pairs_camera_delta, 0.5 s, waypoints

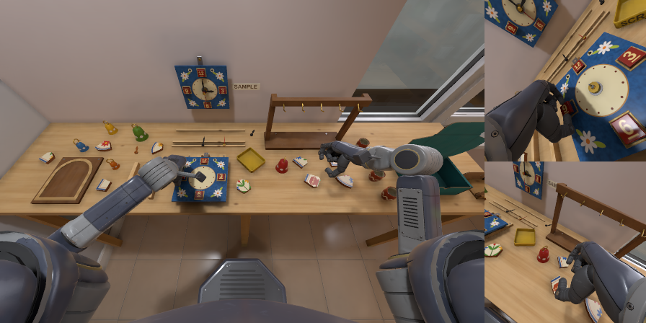R 269 14 597, -34 54 77, -17 -84 52, 19, tips 17 23 107, 17 71 108, 6 44 74, -10 40 66, -22 39 59. L -235 57 680, -21 56 80, -2 82 -58, 12, tips 17 -28 107, 17 -65 108, 6 -45 65, -10 -42 57, -22 -41 52. Base. Head 0 55. Camera 1488, 0 -57 -82

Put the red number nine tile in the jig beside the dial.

R: position x=+0 y=+0 z=+0 grip=+1 thumb thumb_x=+0 thumb_y=+0 thumb_z=+0 index index_x=+0 index_y=+0 index_z=+0 middle middle_x=+0 middle_y=+0 middle_z=+0 ring ring_x=+0 ring_y=+0 ring_z=+0 little little_x=+1 little_y=+0 little_z=-1 | L: position x=+0 y=+4 z=+8 rotation rx=-0.7 ry=+0.5 rz=-0.1 grip=-12 thumb thumb_x=+1 thumb_y=-2 thumb_z=-2 index index_x=+1 index_y=+4 index_z=-2 middle middle_x=+0 middle_y=+0 middle_z=+0 ring ring_x=+0 ring_y=+0 ring_z=+0 little little_x=+1 little_y=+0 little_z=+0 | base forward=+0 left=+0 turn_left=+0.0
